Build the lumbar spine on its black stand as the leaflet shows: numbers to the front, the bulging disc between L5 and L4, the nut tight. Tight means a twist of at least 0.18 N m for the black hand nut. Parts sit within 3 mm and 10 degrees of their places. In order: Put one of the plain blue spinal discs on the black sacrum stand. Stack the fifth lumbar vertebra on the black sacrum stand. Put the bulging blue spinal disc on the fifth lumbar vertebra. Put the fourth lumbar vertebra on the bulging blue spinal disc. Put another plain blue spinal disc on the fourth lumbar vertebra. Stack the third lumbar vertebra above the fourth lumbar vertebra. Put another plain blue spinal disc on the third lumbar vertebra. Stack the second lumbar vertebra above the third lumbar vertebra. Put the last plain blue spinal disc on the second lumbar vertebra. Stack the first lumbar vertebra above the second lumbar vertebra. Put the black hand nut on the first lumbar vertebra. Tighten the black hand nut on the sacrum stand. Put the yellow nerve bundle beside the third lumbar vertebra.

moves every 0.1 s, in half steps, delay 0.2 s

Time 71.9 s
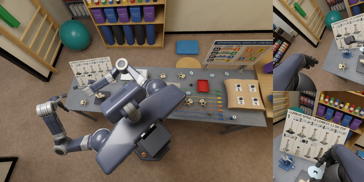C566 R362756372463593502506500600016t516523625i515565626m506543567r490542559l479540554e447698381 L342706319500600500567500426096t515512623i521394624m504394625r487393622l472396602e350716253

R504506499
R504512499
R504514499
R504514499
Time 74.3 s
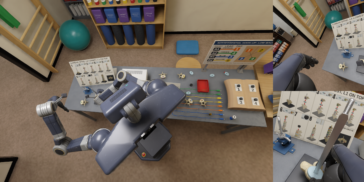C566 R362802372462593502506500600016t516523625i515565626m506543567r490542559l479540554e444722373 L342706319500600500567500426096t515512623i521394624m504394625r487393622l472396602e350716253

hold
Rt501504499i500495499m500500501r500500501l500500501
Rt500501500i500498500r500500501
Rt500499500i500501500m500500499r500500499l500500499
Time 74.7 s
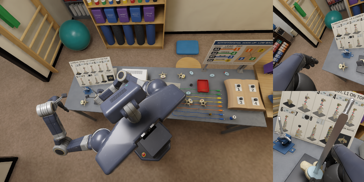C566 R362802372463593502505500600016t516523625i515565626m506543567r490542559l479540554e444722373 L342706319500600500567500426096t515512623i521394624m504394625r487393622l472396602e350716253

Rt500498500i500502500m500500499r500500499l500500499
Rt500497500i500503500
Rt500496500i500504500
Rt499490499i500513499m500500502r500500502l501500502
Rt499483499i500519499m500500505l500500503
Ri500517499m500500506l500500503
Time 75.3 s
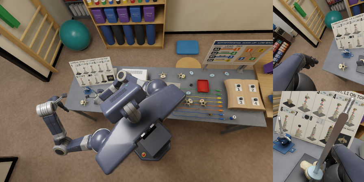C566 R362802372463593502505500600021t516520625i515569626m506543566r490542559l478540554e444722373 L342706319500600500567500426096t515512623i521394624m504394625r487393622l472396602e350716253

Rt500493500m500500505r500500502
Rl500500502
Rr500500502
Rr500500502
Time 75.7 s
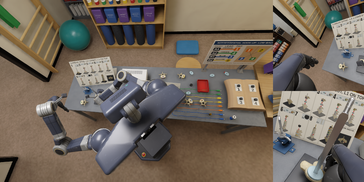C566 R362802372463593502505500600047t515504624i515588625m506543573r490542562l478540557e444722373 L342706319500600500567500426096t515512623i521394624m504394625r487393622l472396602e350716253

Rr500500502l501500501
R502496502m500500501
R504488501r500499501l501499501
R508478499r500499501
R510462498
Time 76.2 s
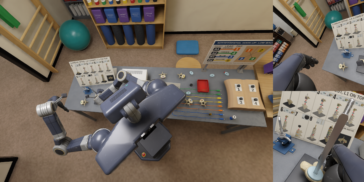C566 R362801372463593502505500600047t515504624i515589625m506543574r490541565l478540559e444722373 L342706319500600500567500426096t515512623i521394624m504394625r487393622l472396602e350716253

R514442500
R520420501e513452530
R524400500e518440534
R531384501e524436535
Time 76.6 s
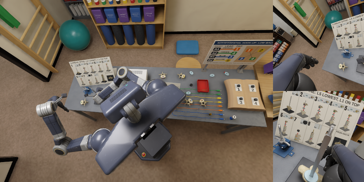C566 R364791372462593502505500600047t515504624i515589625m506543574r490541566l479539559e446718377 L342706319500600500567500426096t515512623i521394624m504394625r487393622l472396602e350716253

R541378503500496500500e535430541
R565388512500490500500e562434555
R589406524500484498500e590438564
R607428535500476498500e617448568
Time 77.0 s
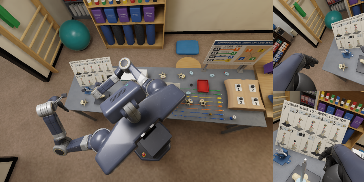C566 R372766373462592501502500600047t515504624i515589625m506543574r490541566l479539559e452703385 L341706319500600500567500426096t515512623i521394624m504394625r487393622l472396602e350716253

R620448541500472500500e644456563
R625462544498470500500e664464550
R627476544498468498500e680478531
R625482542500466500500e692494509
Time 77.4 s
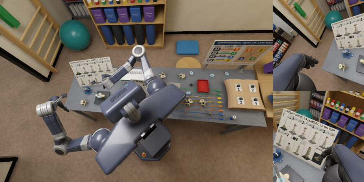C566 R395752380462592494484500599047t515504624i515589625m506543574r490541566l479539559e477691399 L342706319500600500567500426096t515512623i521394624m504394625r487393622l472396602e350716253

R625488542500466500500e700524483
R625492544500468500500e703524452
R625496546498468498500e687500420
R615498544500468498500e655488405
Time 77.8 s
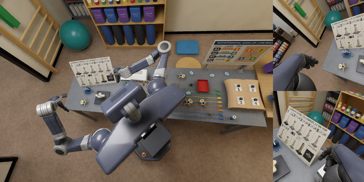C566 R423748389465593485460500592047t515504624i515589625m506543574r490541566l479539559e520690401 L342706319500600500567500426096t515512623i521394624m504394625r487393622l472396602e350716253

R604498539500472500500e618490403
R597500537500474500500
R595500537500474500500e578542418
R597500537500472500500e559582429 Le500500502
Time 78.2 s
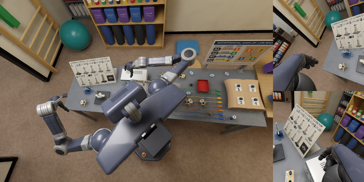C566 R448748398470593477441501580047t515504624i515589625m506543574r490541566l479539559e554689381 L342706319500600500567500426096t515512623i521394624m504394625r487393622l472396602e350716253

R606502539500470500500e544588436
R616504541500466500500e528572447
R623510542502464498500e514554463
R623516542502464498500e503538483
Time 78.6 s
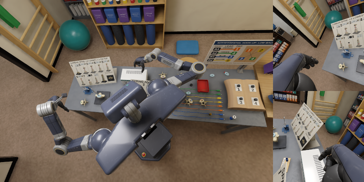C566 R471748407475592471425500566047t515504624i515589625m506543574r490541566l479539559e568704364 L342706319500600500567500426096t515512623i521394624m504394625r487393622l472396602e350716254

R621528543500464498500e496526501
R618544541500466498500e490522514
R610560538500468498500e486522523
R601576536500470498500e479522534
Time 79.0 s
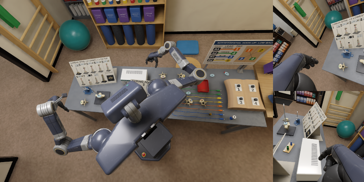C566 R498753417482593467411499545047t515504624i515589625m506543574r490541566l479539559e570714358 L342706319500600500567500426096t515512623i521394624m504394625r487393622l472396602e350716254

R586594530499474496500e474526539
R571608525499478496500e468534540
R554618517499484496500e465540536
R536626512502488498500e461544535
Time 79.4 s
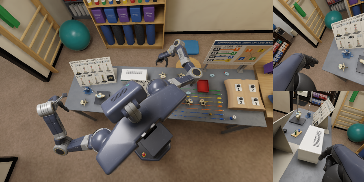C566 R519771424489592463404499526047t515504624i515589625m506543574r490541566l479539559e566720363 L342706319500600500567500426096t515512623i521394624m504394625r487393622l472396602e350716254

R523620506502492498500e459544531
R512606502e460540527
R506584499501498496500
R502560498
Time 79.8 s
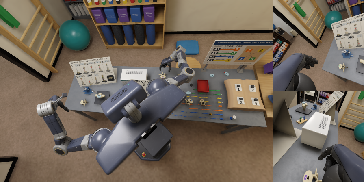C566 R527798427492592462402499519047t515504624i515589625m506543574r490541566l479539559e558729371 L342706319500600500567500426096t515512623i521394624m504394625r487393622l472396602e350716254

R500532498
hold
R500498498
hold
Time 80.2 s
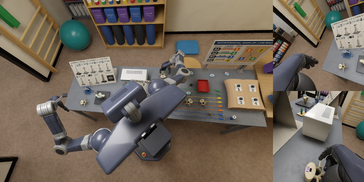C566 R527810427493592463402500519047t515504624i515589625m506543574r490541566l479539559e552735374 L342706319500600500567500426096t515512623i521394624m504394625r487393622l472396602e350716254

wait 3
R498498498
hold
hold
R495504493
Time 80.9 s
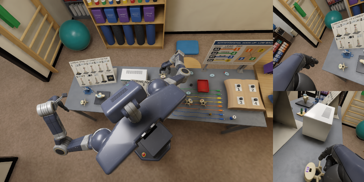C566 R527810427494593463402501519047t515504624i515589625m506543574r490541566l479539559e552735374 L342706319500600500567500426096t515512623i521394624m504394625r487393622l472396602e350716254

R490510489
R488518488500498502500
R486524486
R488528488
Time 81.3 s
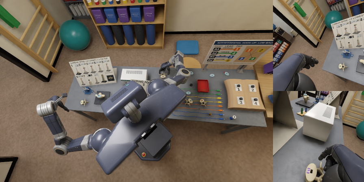C566 R526811426493593463402500518047t515504624i515589625m506543574r490541566l479539559e552736373 L342706319500600500567500426096t515512623i521394624m504394625r487393622l472396602e350716254

R492528489
R495524493
R499520496
R500514498
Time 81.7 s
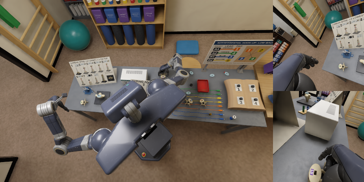C566 R523818423493592463402500518047t515504624i515589625m506543574r490541566l479539559e550739373 L342706319500600500567500426096t515512623i521394624m504394625r487393622l472396602e350716254

R500510498
hold
hold
hold
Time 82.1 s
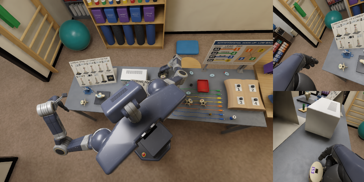C566 R523821423493593463402500518047t515504624i515589625m506543574r490541566l479539559e548741374 L342706319500600500567500426096t515512623i521394624m504394625r487393622l472396602e350716254

Rt500505500i500494500
hold
Rt500505500i500494500
Rt500504500i500495500
Rt500504500i500494500
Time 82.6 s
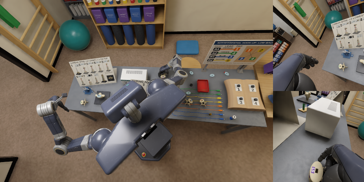C566 R523821423493593463402500518040t515509624i515584625m506543574r490541566l479539559e548741374 L342706319500600500567500426096t515512623i521394624m504394625r487393622l472396602e350716254

Rt500504500i500495500
Rt500504500i500495500
Rt500499500i500499500
Rt500506500i500493500m500500499l500500499
Rt500513499i501487499m500500497r500500497l500500497
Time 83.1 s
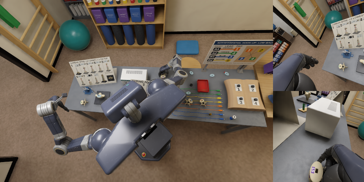C566 R523821423493593463402500518034t515512624i515578625m506543574r490541566l479539559e548741374 L342706319500600500567500426096t515512623i521394624m504394625r487393622l472396602e350716254

Rt501518498i502483497l501500497
Rm500500497r500500497
Rt501520497i502482496m500500497r500500497l501501498
Rm500500497l501501498
Rm500500497r500500497l500500498
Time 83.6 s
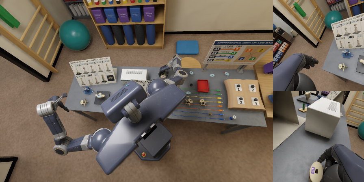C566 R523821423493593463402500518031t515513625i515576625m506543570r490540562l479539556e548741374 L342706319500600500567500426096t515512623i521394624m504394625r487393622l472396602e350716254

Rm500500497r500501497l500500498
hold
R500494498m500500497r500501497l500501498
R500484498e510488498
R502468498
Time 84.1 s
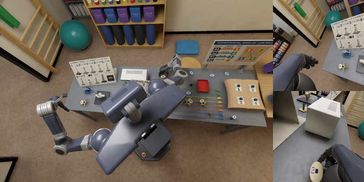C566 R523821423493593463402500518031t515514624i515576625m506543566r490541558l479540553e548741374 L342706319500600500567500426096t515512623i521394624m504394625r487393622l472396602e350716254

R500450498t502519497m500501498r500501499l500501499
R500428498
R502408498e539462481
R502388498500502500500e542452483
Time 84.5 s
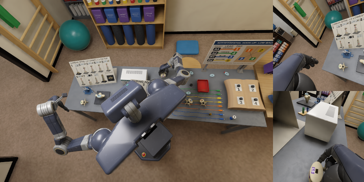C566 R523812424493593463402500518031t515514624i515576625m506544564r490542556l478541551e552738372 L342706319500600500567500426096t515512623i521394624m504394625r487393622l472396602e350716254

R500374498e536450484
R500366498500502500500e531444491
R500366498e527440489
R499366496498502500500e520440497
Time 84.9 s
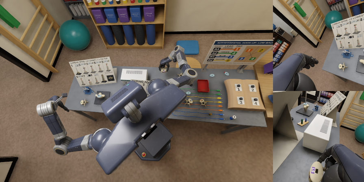C566 R523787424493593463402500519031t515514624i515576625m506544563r490542556l478542551e561728367 L342706319500600500567500426096t515512623i521394624m504394625r487393622l472396602e350716254

R497366496e514440500
R485368494500502502500e511440502
R464376488500502502500e506448501
R434396479500504500500e503454504
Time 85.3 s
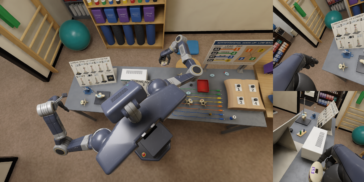C566 R523757424493593463402500520031t515514624i515576625m506544563r490542556l478542551e566715365 L342706319500600500567500426096t515512623i521394624m504394625r487393622l472396602e350716254

R404426469e497472509
R383456465e491486518
R374480462498502502500e486490525
R374494462498504502500e481494530 Le500500502
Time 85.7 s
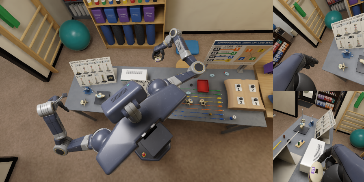C566 R505737419493593464402501522031t515514624i515576625m506544563r490542556l478542551e567705366 L342706319500600500567500426096t515512623i521394624m504394625r487393622l472396602e350716254

R372498462e472496539
R372500461e467492546
R372502461500504502500e458488552
R372500462e447482558
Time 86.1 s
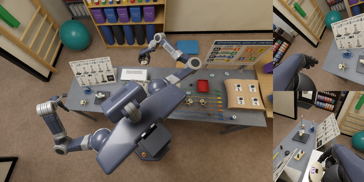C566 R477736411492593463403501523031t515514624i515576625m506544563r490542556l478542551e563703373 L342706319500600500567500426096t515512623i521394624m504394625r487393622l472396602e350716254

R370500463e432478564
R370500463502502502500e423478563
R372500464502504502500e411478561
R372500464e400476557
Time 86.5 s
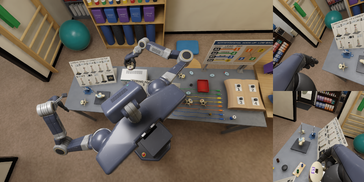C566 R448736403491592463403501524031t515514624i515576625m506544563r490542556l478542551e551698385 L342706319500600500567500426096t515512623i521394624m504394625r487393622l472396602e350716254

R370500465502504502500e393474550
R370500465e385474541
R370500463e377474531
R370500465500504502500e371478519
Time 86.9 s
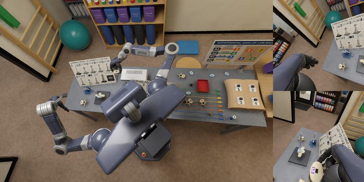C566 R419736395491593463403501526031t515514624i515576625m506544563r490542556l478542551e530693398 L342706319500600500567500426096t515512623i521394624m504394625r487393622l472396602e350716254

R370498465e372486509
R372502464502504502500e368492498
R373512466e370504487
R386526470502504502500e383520481
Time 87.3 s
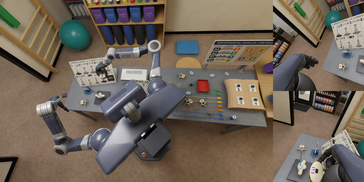C566 R390736387490592463404501528031t515514624i515576625m506544563r490542556l478542551e503688403 L342706319500600500567500426096t515512623i521394624m504394625r487393622l472396602e350716254

R409546477e407528479
R441556486e434530483
R473554496502502502500
R494538503
